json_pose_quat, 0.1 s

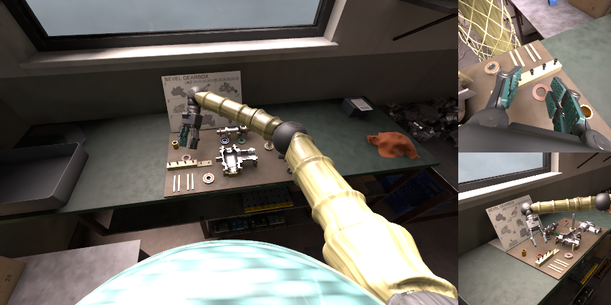R 740 174 102, -71 22 -67, 50 82 -27, 55. Base. Head -2 49. Camera 129 -3 735, 66 -2 -75, -3 -100 0
{"arm": {"position": [0.740, 0.174, 0.102], "rotation": [0.406, -0.296, -0.865, 0.015], "gripper": 0.055}, "base": [0.000, 0.000, 0.000], "head": [-0.031, 0.851]}

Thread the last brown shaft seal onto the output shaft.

{"arm": {"position": [0.729, 0.188, 0.086], "rotation": [0.421, -0.170, -0.890, -0.026]}}
